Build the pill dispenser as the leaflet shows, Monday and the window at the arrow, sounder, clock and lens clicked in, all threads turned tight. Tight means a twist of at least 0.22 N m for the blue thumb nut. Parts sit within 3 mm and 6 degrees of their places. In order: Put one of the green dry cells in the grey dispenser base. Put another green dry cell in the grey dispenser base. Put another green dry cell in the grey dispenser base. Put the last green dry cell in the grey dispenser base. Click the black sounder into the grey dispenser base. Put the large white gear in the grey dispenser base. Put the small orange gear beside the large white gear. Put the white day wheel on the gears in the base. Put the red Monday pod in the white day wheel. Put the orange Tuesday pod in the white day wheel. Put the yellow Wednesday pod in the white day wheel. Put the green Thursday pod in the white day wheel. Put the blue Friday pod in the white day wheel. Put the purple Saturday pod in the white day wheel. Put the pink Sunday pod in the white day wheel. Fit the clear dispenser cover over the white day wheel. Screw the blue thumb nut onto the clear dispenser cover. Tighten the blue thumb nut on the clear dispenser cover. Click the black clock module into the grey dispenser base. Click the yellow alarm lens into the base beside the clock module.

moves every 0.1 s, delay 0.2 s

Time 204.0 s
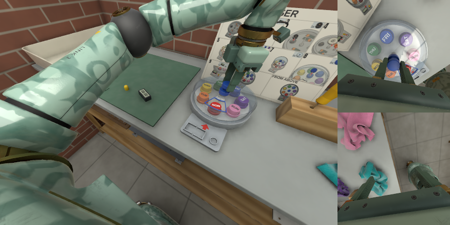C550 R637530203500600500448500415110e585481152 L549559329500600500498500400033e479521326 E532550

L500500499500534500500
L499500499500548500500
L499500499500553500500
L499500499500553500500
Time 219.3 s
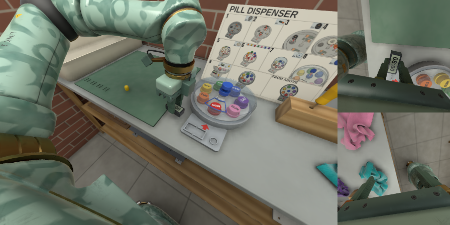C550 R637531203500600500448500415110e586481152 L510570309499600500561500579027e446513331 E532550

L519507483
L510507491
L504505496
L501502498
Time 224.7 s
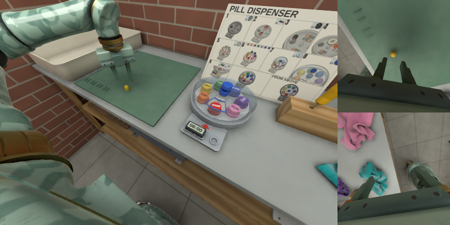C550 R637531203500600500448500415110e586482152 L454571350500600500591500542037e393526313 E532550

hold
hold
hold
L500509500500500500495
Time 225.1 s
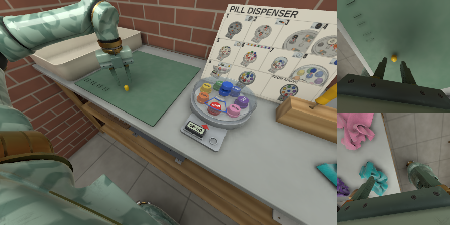C550 R637531203500600500448500415110e586481152 L454572351500600500591500542037e393526313 E532550

L500517501
L500517501
L500511500
L499505499
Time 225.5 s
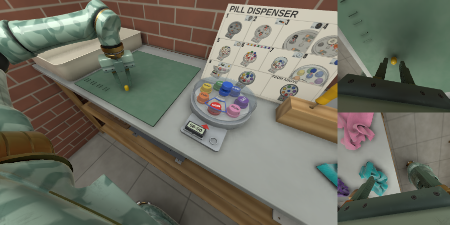C550 R637531203500600500448500415110e586481152 L454578351500600500591500542032e393528313 E532550

hold
hold
hold
L500499500500500500468
hold
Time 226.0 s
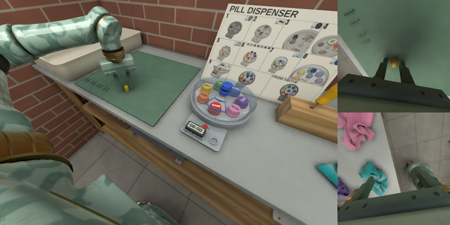C550 R637531203500600500448500415110e586481152 L453579351500600500591500542032e392528313 E532550

hold
hold
L503495497
L509487492500501500500
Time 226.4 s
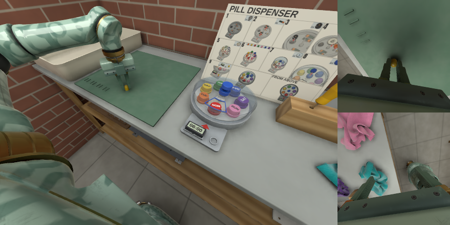C550 R637531203500600500448500415110e586481152 L454579351500600500591500542016e393528313 E532550

L520483484500505500500e510487505
L532486475500509500500e515484510
L539490469500513500500e521483513
L542493467500515500500
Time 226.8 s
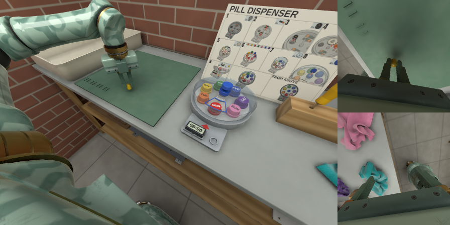C550 R637531203500600500448500415110e586482152 L462574345500600500593500536016e397524316 E532550

L542495467499517499500
L541496467499518499500
L541497468499519499500
L541498468499520499500
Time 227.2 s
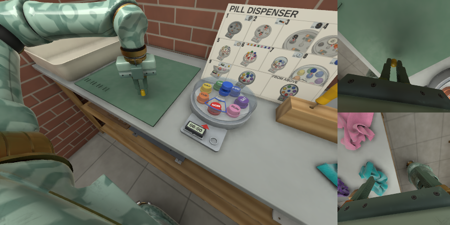C550 R637530203500600500448500415110e586481152 L480571331499600500599501512016e409517323 E532550

L541498468500520499500
L541497467500520499500
L542497467499520499500
L542498468499520500500e550488504
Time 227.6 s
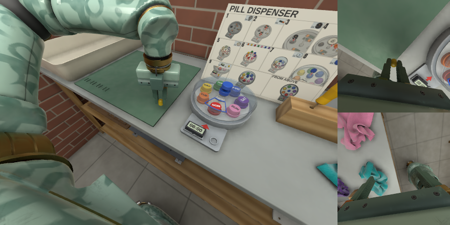C550 R637530203500600500448500415110e586481152 L498570317499600501598501482016e428512329 E532550

L542498468499519500500
L543498467500517499500
L543500466500515499500
L542501467499514499500
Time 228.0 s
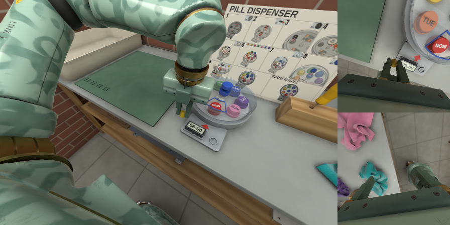C550 R637531203500600500448500415110e586481152 L516569303499600500590501456016e450507329 E532550

L537503471499510499500
L528505478499505499500
L519506485
L510507492
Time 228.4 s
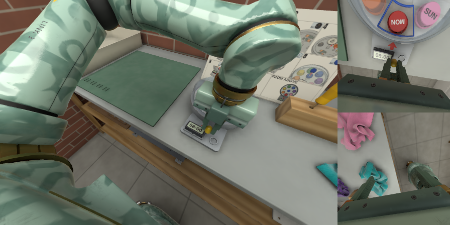C550 R637531203500600500448500415110e586481152 L532571291499600500582501443016e470507325 E532550

L504506497500500499500
L501502499
hold
hold
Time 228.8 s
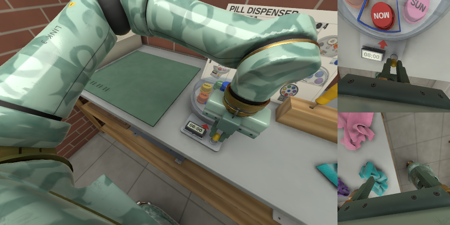C550 R637531203500600500448500415110e586481152 L535573289500600500582500443016e473509325 E532550

hold
L500505501
L500511501
L500511501
L500509500
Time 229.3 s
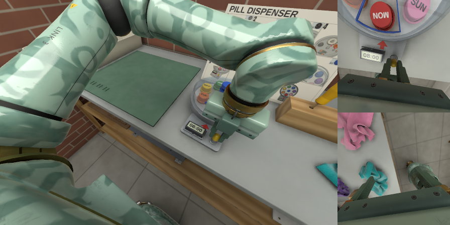C550 R637531203500600500448500415110e586482152 L535575290500600500582500443016e473510325 E532550

L500507499
L500505500
hold
hold
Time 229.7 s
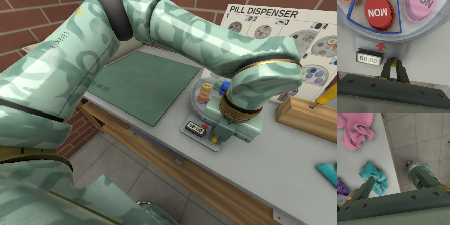C550 R637531203500600500448500415110e586482152 L535578290500600500582500443016e474512326 E532550

hold
L500505500
L500507500
L499509500
L499511500
hold
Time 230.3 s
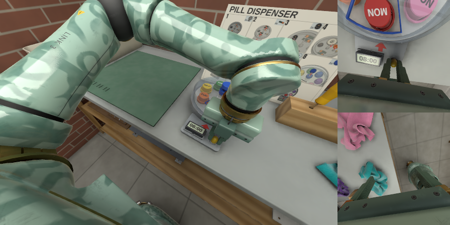C550 R637531203500600500448500415110e586482153 L535579290500600500582500443016e474512326 E532550

hold
hold
L500510500
L500511500
hold
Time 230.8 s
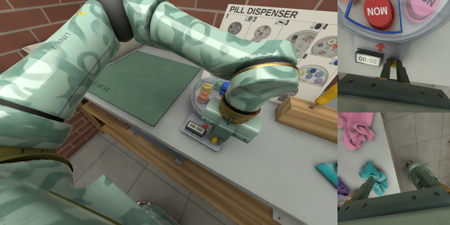C550 R637531203500600500448500415110e586482153 L535579290500600500582500443016e474512326 E532550

hold
L500511500
hold
L500510500
L500507500
L500503500
L500500500
L500498500
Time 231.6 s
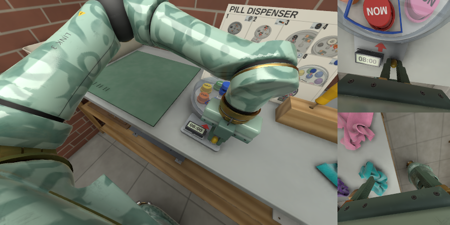C550 R637531203500600500448500415110e586482152 L535579289500600500582500443016e474512326 E532550

hold
L500497500
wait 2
L500498500501500500510
hold
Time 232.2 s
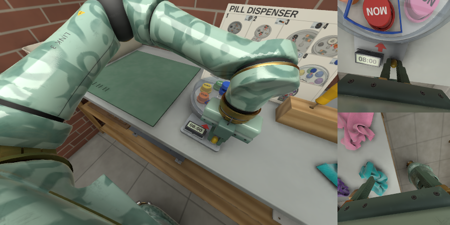C550 R637530203500600500448500415110e585481152 L535579289500600499582500443016e474512326 E532550

hold
L499500500
L499499500
L499491500
L499483499
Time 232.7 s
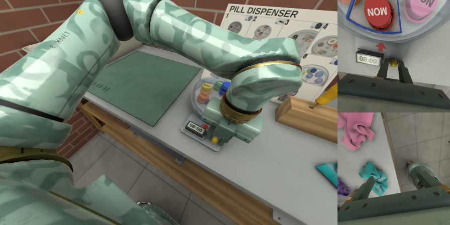C550 R637531203500600500448500415110e586481152 L535578290500600500582500443026e474511325 E532550

L500483499
L500488499
L500494500
hold
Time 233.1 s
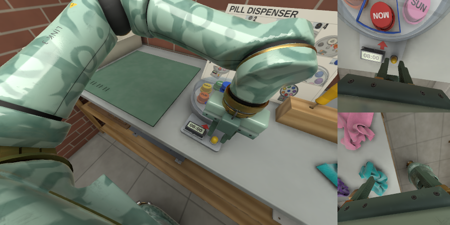C550 R637531203500600500448500415110e586482152 L535572290500600500582500443026e473508324 E532550

hold
hold
hold
L499500500
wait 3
L495490497500500500540
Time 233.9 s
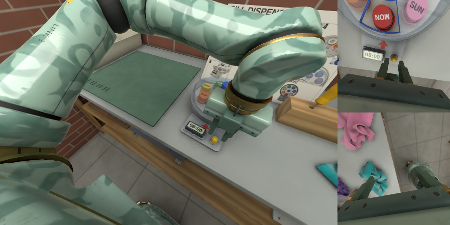C550 R637531203500600500448500415110e586482152 L535572290500600500582500443026e473508324 E532550

L489478493500500500540
L483467489500500500540
L481461488500500500540
L483465490499500500529
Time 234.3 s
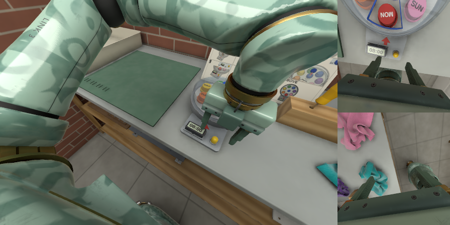C550 R637531203500600500448500415110e586481152 L531563287500600500582500443081e469503323 E532550

L487474492
L493486495500500501500
hold
hold
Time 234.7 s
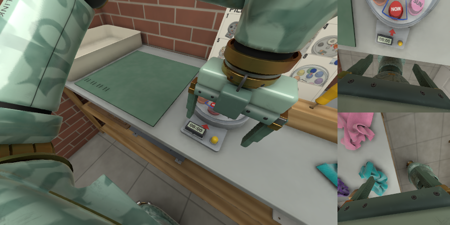C550 R637531203500600500448500415110e586482152 L526552284500600500582500443110e465497322 E532550

hold
hold
hold
hold
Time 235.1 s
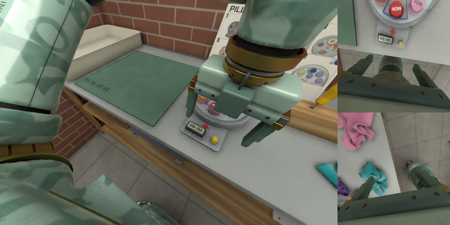C550 R637531203500600500448500415110e586481152 L526552284500600500582500443110e465497321 E532550

hold
hold
hold
hold
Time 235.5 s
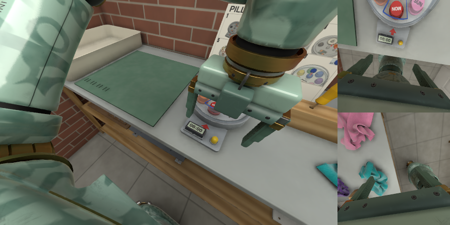C550 R637531203500600500448500415110e586482152 L526552284500600500582500443110e465497321 E532550

done
